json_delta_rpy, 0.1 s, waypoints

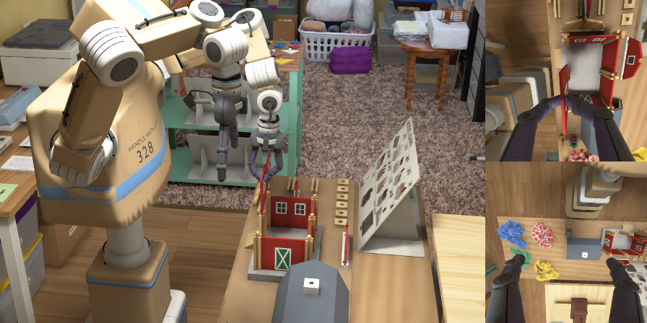R 336 -234 535, 0 0 -100, 0 100 0, 126, tips 0 -74 146, 0 74 147. L 357 172 269, -6 1 -100, 100 1 -6, 0, tips 0 5 145, 0 -10 146. Base. Camera 574 -1473 1181, -15 87 -46, 99 16 -1

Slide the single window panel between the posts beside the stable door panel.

{"right": {"position": {"x": -0.3, "y": -1.3, "z": -0.1}, "rotation": {"roll": 0.1, "pitch": -0.1, "yaw": 0.0}}, "left": {"position": {"x": -4.6, "y": -40.3, "z": -1.1}, "rotation": {"roll": -0.5, "pitch": -0.6, "yaw": 0.6}, "grip": 0.01, "thumb": {"thumb_x": 0.0, "thumb_y": -19.9, "thumb_z": -12.1}, "index": {"index_x": 0.0, "index_y": 31.3, "index_z": -19.4}}, "base": {"forward": 0.1, "left": -0.2, "turn_left": 0.1}}
